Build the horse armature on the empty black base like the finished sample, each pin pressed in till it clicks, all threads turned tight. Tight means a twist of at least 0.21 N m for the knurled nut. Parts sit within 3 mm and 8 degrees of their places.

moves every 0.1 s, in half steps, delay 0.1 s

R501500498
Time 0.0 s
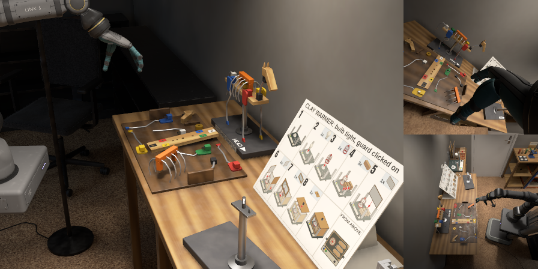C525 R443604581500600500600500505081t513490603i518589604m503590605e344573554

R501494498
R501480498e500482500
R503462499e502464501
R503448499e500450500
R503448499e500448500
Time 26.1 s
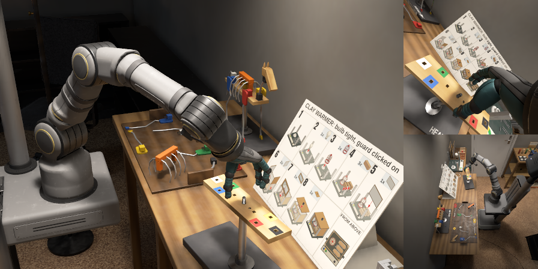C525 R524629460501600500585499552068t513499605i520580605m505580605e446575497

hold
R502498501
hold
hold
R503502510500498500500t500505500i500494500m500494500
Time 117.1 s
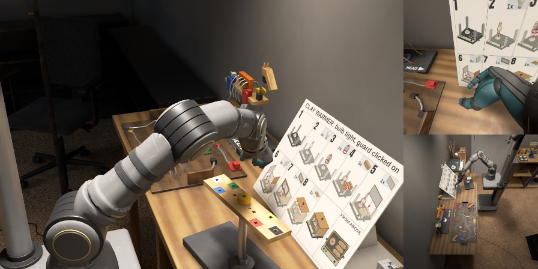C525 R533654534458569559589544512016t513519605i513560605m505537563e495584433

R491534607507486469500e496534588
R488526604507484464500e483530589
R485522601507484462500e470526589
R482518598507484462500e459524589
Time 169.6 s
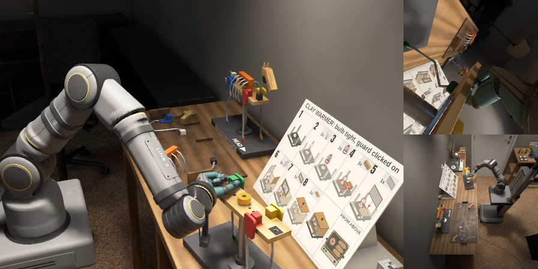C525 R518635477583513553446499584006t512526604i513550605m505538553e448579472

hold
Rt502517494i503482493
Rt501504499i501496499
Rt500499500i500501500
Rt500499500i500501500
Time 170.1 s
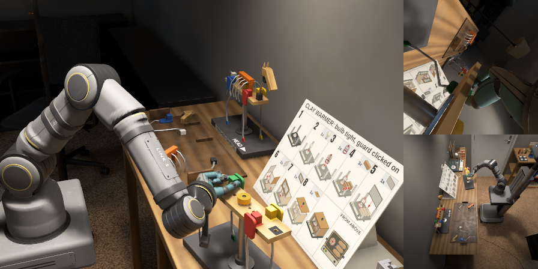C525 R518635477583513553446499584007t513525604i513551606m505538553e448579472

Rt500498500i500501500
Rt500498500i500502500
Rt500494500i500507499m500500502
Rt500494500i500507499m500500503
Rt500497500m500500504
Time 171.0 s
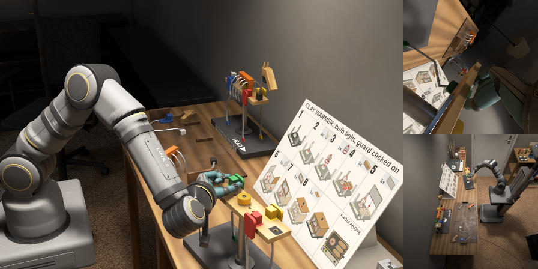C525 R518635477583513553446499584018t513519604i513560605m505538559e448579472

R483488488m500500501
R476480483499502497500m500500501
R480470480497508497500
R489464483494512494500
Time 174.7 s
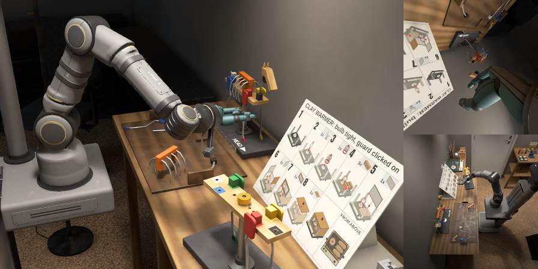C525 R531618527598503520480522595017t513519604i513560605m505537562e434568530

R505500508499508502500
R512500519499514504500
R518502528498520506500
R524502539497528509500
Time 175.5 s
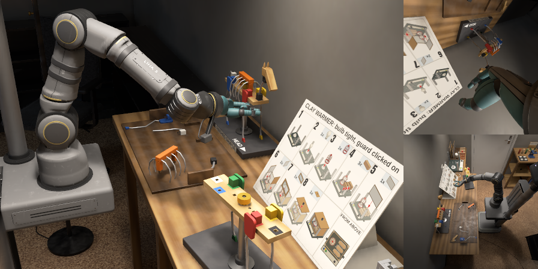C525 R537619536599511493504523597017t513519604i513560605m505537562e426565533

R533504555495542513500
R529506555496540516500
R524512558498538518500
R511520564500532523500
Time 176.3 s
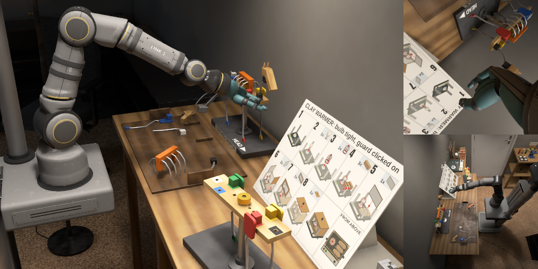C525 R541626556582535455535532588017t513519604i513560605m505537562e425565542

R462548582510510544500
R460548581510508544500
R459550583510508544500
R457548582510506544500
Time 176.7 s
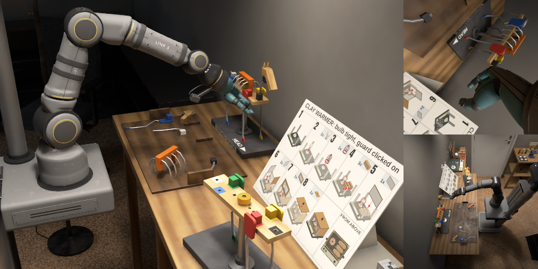C525 R534635571568557453531536588017t513519604i513560605m505537562e428567545

R457548582510504544500
R454544581510500542500
R448542579510496542500
R442536577510492542500
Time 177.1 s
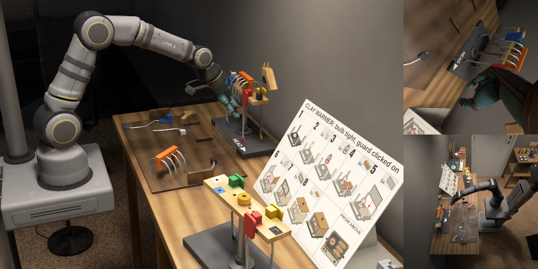C525 R525643586549575456523538590017t513519604i513560605m505537562e433570549

R439534576510486542500
R437532575511484540500
R437532575511482540500
R436530577513482541500
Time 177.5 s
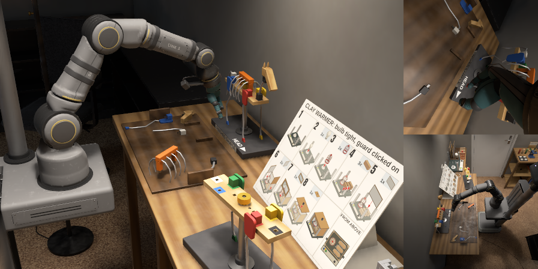C525 R514650600532587464506536593017t513519604i513560605m505537562e437573552

R434530576513482541500
R435532574511482540500
R435532574511482540500
R434532576511482540500
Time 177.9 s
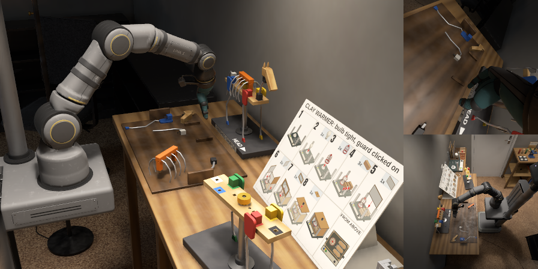C525 R501656613513595472488529595017t513519604i513560605m505537562e443578555

R437532575511482540500
R438534571512484538500
R442538566510484536500
R452542555508488531500e525556537
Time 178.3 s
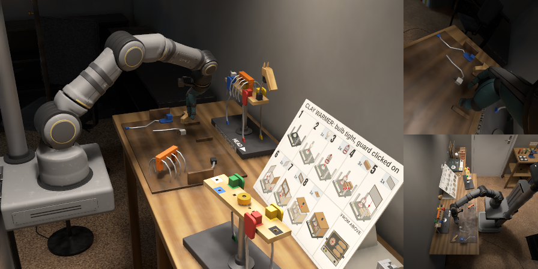C525 R489662627493597479472519594017t513519604i513560605m505537562e450586560

R463546544506490524500
R477546528505494517500
R486542516
R494530506
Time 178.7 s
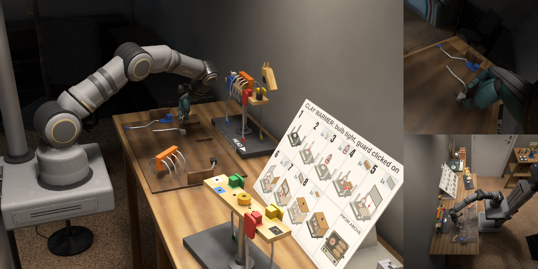C525 R483670634480596481464511593017t513519604i513560605m505537562e453595566

R497520501502500501500
R501510498
hold
hold
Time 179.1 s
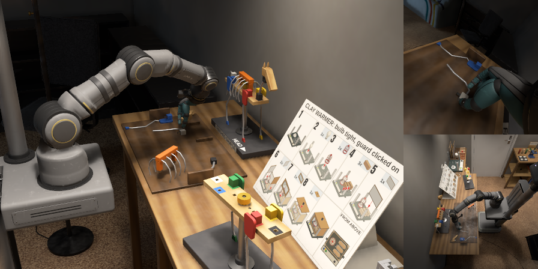C525 R482673635480596482464510593017t513519604i513560605m505537562e455598567

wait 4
R499498496
hold
hold
hold
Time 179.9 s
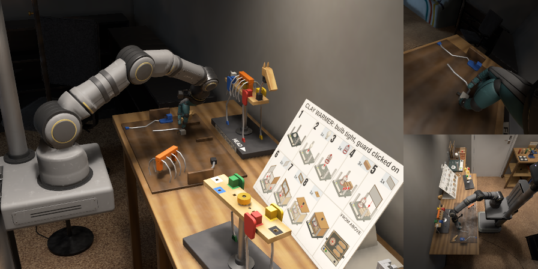C525 R482674635479596482464510593017t513519604i513560605m505537562e455598566

R501502498t500499500
R502508501
R500516500
R500520500
R501524498
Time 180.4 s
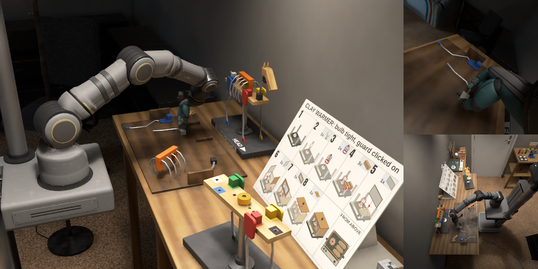C525 R482675635480596482464510593018t513518604i513560605m505537562e455598567

R501524498
R501518498
R501512498
R501506498
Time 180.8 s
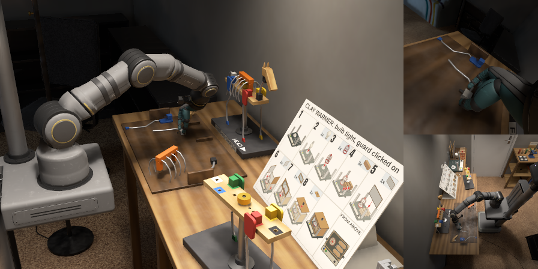C525 R482679635480596482464510593018t512518604i513560605m505537562e456600567

hold
hold
hold
Rt500505500i500496500
hold
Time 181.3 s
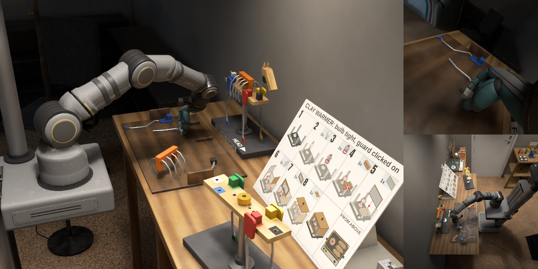C525 R482680635480596482464510593018t512518604i513560605m505537562e456601567

hold
Rt500504500i500497500
Rt500503500i500497500
Rt500503500i500497500
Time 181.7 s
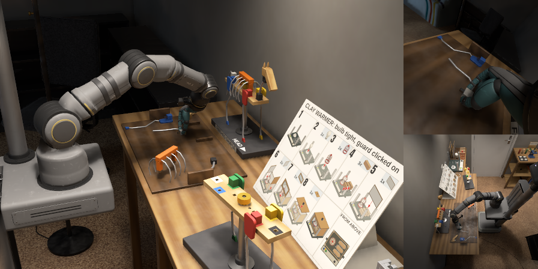C525 R482680635480596482464510593010t513524604i513556605m505537562e456601567

Rt500503500i500496500
Rt500504500
Rt500503499i500497499
Rt501513496i502488496m500500498
Rt503522491i504479491m500500497
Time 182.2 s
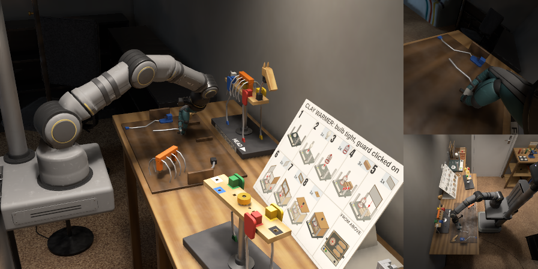C525 R482680635480596482464510593007t513526604i513553605m505537562e456601567

Rt503524489i504476489
Rt503524490m500500497
Ri497476489
Rt508522491m500500497
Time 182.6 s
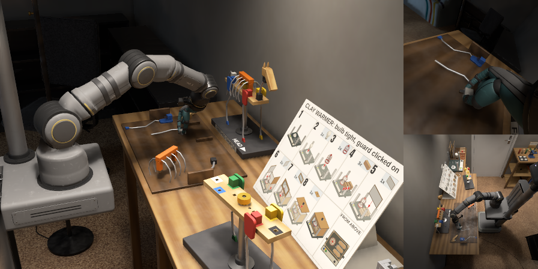C525 R482680635480596482464510593003t509529603i516552605m505537559e456601567

hold
hold
R501494498t508524490i502477489m500500498
R501488498
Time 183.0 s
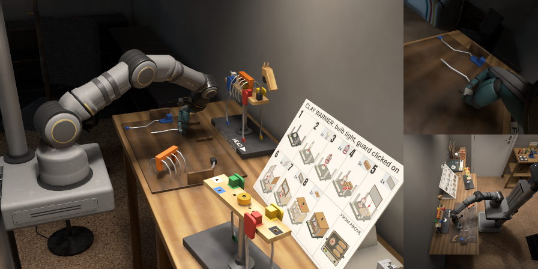C525 R482680635480596482464510593004t512528604i515552605m505537556e456601567

R501474498501500498500
R501462496t503524489m500500498
R505448487500504494500
R509438476500506489500
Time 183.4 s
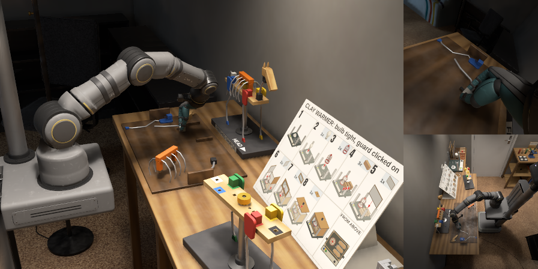C525 R482675635480596482464510593004t517528604i513552605m505537554e455599567

R515432459498510482500
R520434445498512476500t499523490m500501499
R525440430496516469500
R529448421498518463500
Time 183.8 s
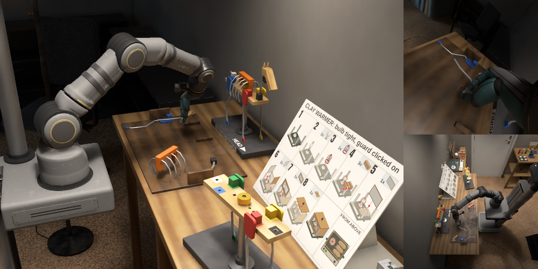C525 R485664628490598482472514595005t516528604i513552605m506538553e450588561

R529452415497520461500
R531454413497522461500
R531456413497522461500
R531456413497520461500
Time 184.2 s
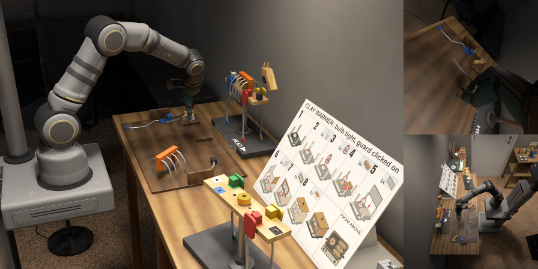C525 R491656613511598481488520597005t516528604i513552605m506538552e440574552

R531456413495520460500
R531456415495520460500
R532458416495522460500t499523490
R533458414497522461500
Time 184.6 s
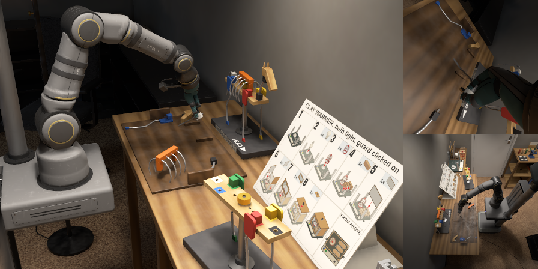C525 R497648598532592476506523597005t516528604i513552605m506538552e427566544

R533458414497520461500
R533458414497520461500
R533458414496520458500
R535458415496522458500
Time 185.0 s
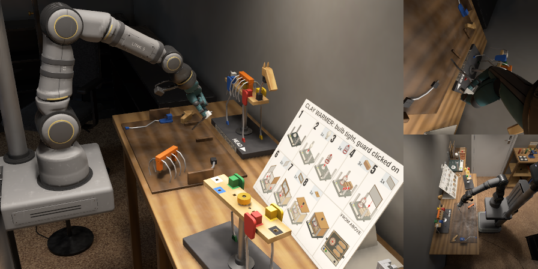C525 R504641583549582470523521595005t514528604i513552605m506538552e416563538

R533458414498518459500
R531458413498514459500
R526456410496510458500
R523456406494506457500
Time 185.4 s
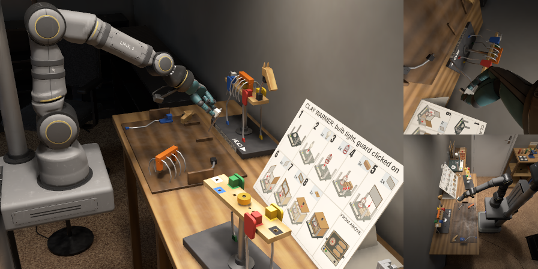C525 R510633568565567463538514592005t514528604i513552605m506538552e408562534

R519456405492502457500
R520456403492498457500
R519456401492496457500t500523490i505476488e476506519
R518458398492494457500
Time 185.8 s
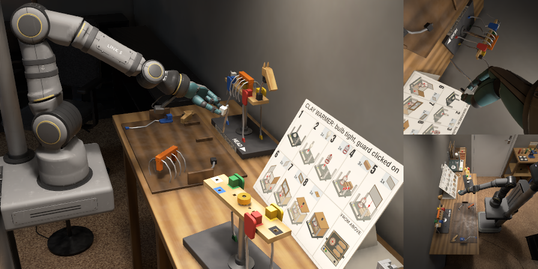C525 R514625551579546460541507591005t513528604i513552605m506538552e399562537

R515462399491490461500
R513464400492484463500
R506470400491478467500
R501474403491472471500
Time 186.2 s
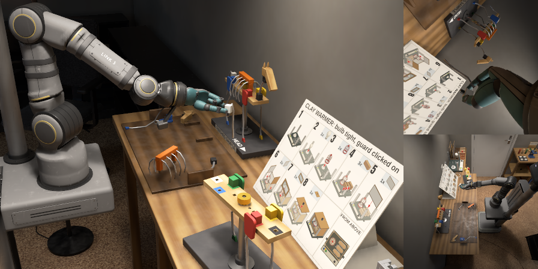C525 R516617534591524465536502593005t510527604i513551605m506538552e399562537

R497478403491468473500
R494482404489466477500t506524490i504477489
R494486404489464479500
R493490408489462483500
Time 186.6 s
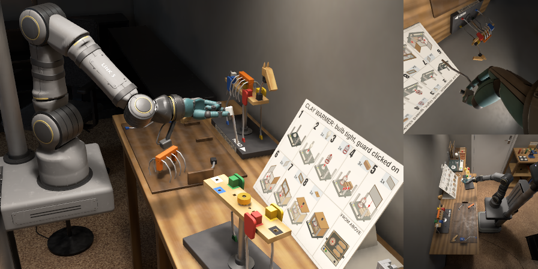C525 R516613518598507482518503598005t509528604i514551605m506538552e408562532

R491496414491462488500
R487506423495462496500
R484516433498462506500t507524490
R484526439500462513500
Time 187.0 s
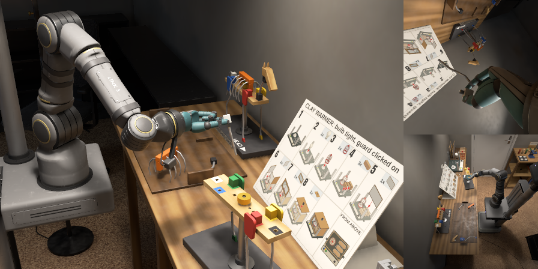C525 R514612504600501505495508600005t509528603i516551605m506538552e420564522

R482532445500462519500
R483536447499464521500t508524490
R482538451498464523500
R482538451500464523500
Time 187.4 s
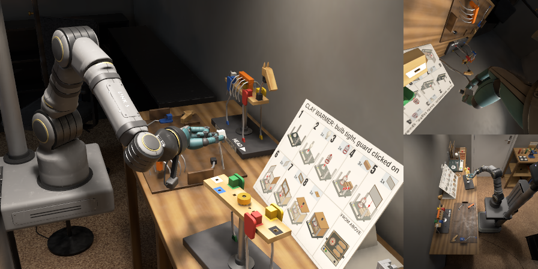C525 R511618494595511528472507596005t511527604i516551605m506538552e431570512

R485540452501466522500
R491540454500470519500e533556439
R497540461499478515500e520552444
R501538468498486510500e509544450
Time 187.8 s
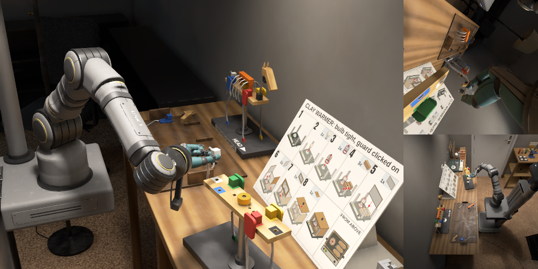C525 R508626487586523546452502588005t512527604i516551605m506538552e439579502

R504534476500492506500e505536462
R505528485t507524489e501526473
R505520491e499516480
R503512497e496508488
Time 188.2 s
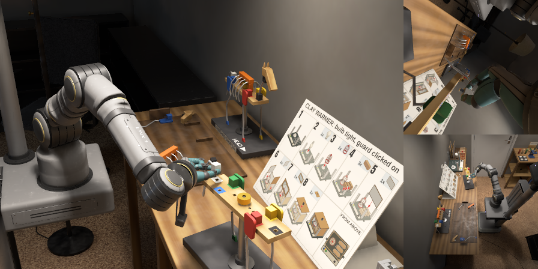C525 R508632482582526551448500585005t514527604i515551605m506538552e440586494

hold
hold
Rt501524490
hold
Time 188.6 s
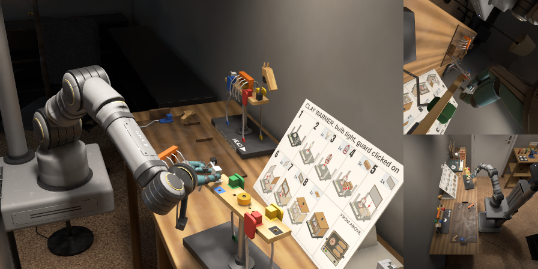C525 R508633482582526550448500585005t518527604i515551605m506538552e440587493

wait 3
R501500503
hold
hold
R501500503
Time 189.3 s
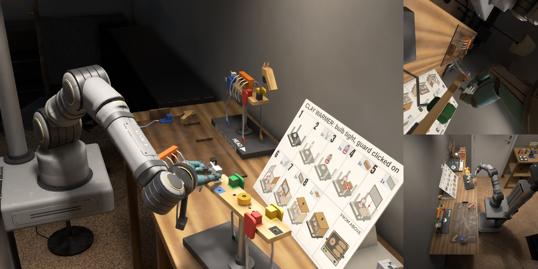C525 R508633482582526550448500585005t517527604i515551605m506538552e440587493

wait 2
R501500503498498493500t500524490
R501500503498494489500
R501500503497492484500
R501500503498492482500e493508485
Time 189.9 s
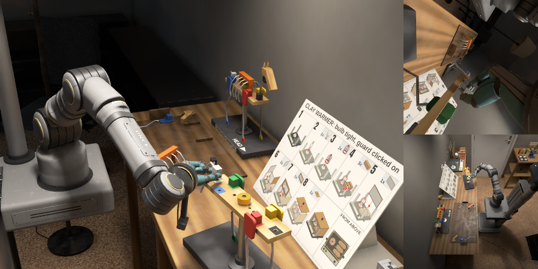C525 R509633483582524551447502585005t516527604i515551605m506538552e440587493

R501502503497494486500
R502506501
R502512501499498497500
R502516501
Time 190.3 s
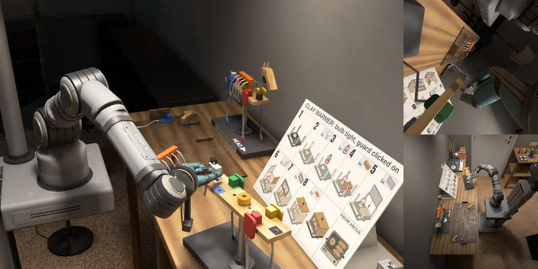C525 R509633483582518554444508582005t515527604i515551605m506538552e439588491

R501514503
R499510502
hold
R502504501
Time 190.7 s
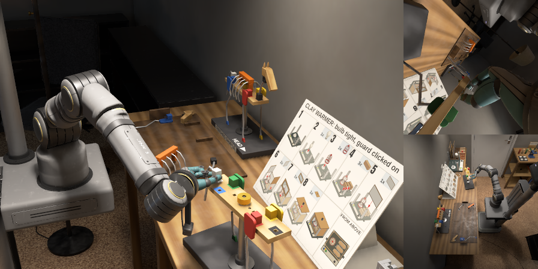C525 R509635483582518554444508582005t514527604i515551605m506538552e439589490

hold
hold
hold
Rt501513496i500488496
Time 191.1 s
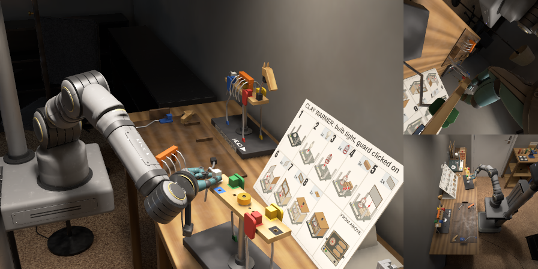C525 R509636483582518554444508582005t514527604i515551605m506538552e439590490

Rt499500500i501500500
Rt500499500i501501500
Rt500499500i501501500
Rt500499500i500502500
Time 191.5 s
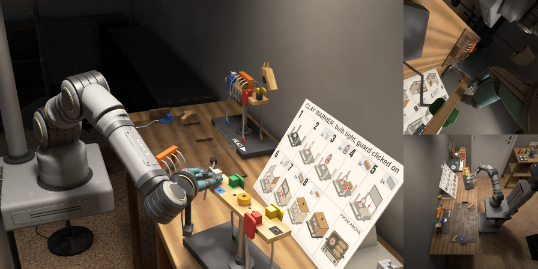C525 R509636483582518554444508582008t514525604i515553605m506538552e439590490

Rt500498500i500502500
Rt499490500i499509500m500499504
Rt499487500i499512500m500498506
Rt499490500i498509500m500499507
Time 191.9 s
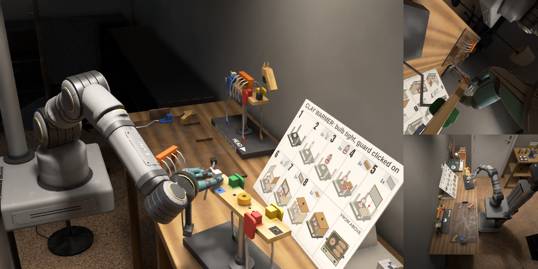C525 R509636483582518554444508582013t514522604i515556605m506538553e439590490

Ri498505500m500500505
Rm500500504
hold
R500498500
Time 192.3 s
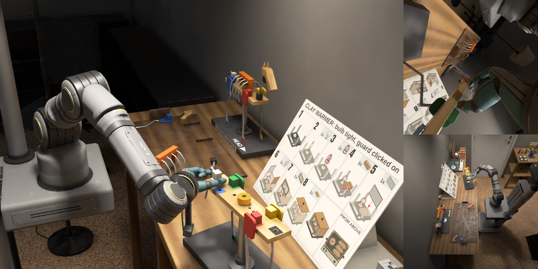C525 R509636483582518554444508582026t513512604i513565605m506536561e439590490

R496496499
R491490495i500501500
R482482491m500500501
R478472490
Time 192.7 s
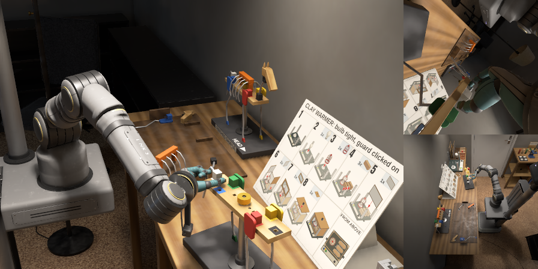C525 R508636483582518554444508582027t513512604i513566605m506536562e439589490

R480460497499502502500e471476502
R491450514501506504500e468466512
R504444536499508508500
R520444562500512511500
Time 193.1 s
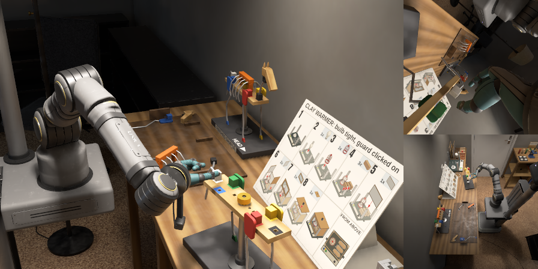C525 R505629482583519553445508583027t513512604i513566605m506536563e435585491

R536448589500514513500
R546452608501518515500
R551458618502520518500
R552460621502520518500
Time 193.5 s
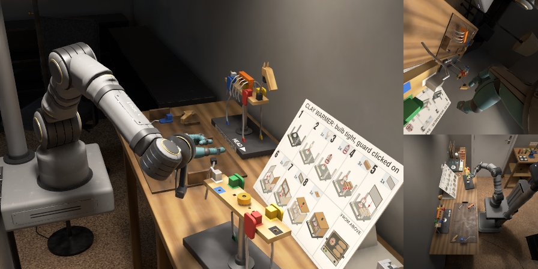C525 R510620495585525546451504587027t513512604i513566605m506536563e431576501

R551462623502520518500
R549464622504520518500
R544468624506522519500
R537474626507522522500
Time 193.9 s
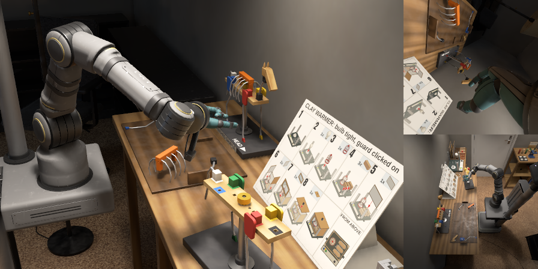C525 R519614516587534536462498593027t513512604i513566605m506536563e427568514

R530478630509524522500
R523486632513524524500
R516490633515526524500
R511496636516526525500
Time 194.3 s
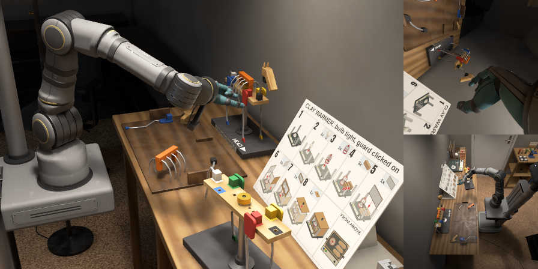C525 R524611538586544526477489597027t513512604i513566605m506536563e422564524

R507498634516526525500
R506500636518526526500
R505500634518526526500
R500504634518526526500
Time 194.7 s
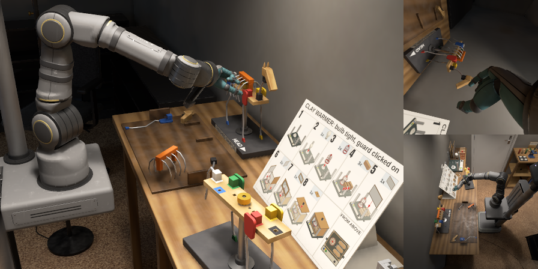C525 R525611562581555518495477597027t513512604i513566605m506536563e417563531

R493508631518526528500
R484516628517526530500
R472522624515528529500
R464528623514528531500
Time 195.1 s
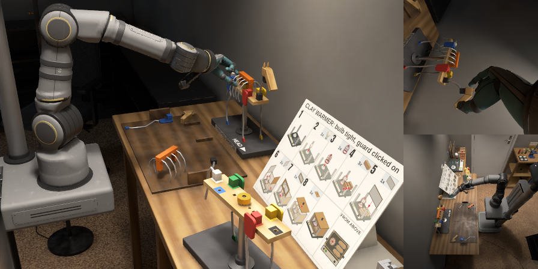C525 R524612585573567512515467593027t513512604i513566605m506536563e417563534

R460530622514528531500
R461530614514526531500
R464528600514524526500e529508525
R468526588513522524500e527508531
